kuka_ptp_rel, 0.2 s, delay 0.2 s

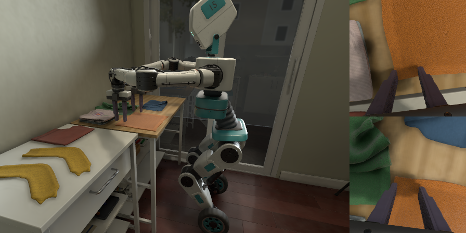R joints 97 -8 -106 51 -74 81 -34, 533 57 792, 0 0 -100, -100 -2 0, 44. L joints 89 43 -90 82 90 -89 -50, 535 264 798, 0 0 -100, -100 -2 0, 42. Torso joints 239. Base. Camera 4 1094 1163, 23 -91 -34, -97 -25 3

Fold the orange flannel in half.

R: PTP_REL {A1 -0.84, A2 -0.20, A3 -0.40, A4 -0.48, A5 -0.35, A6 -0.64, A7 -0.23}
R: GRIP(42.0)
L: PTP_REL {A1 -1.29, A2 -0.07, A3 0.06, A4 -0.27, A5 -0.78, A6 0.95, A7 -0.15}
SET_torso({t1 4.2})
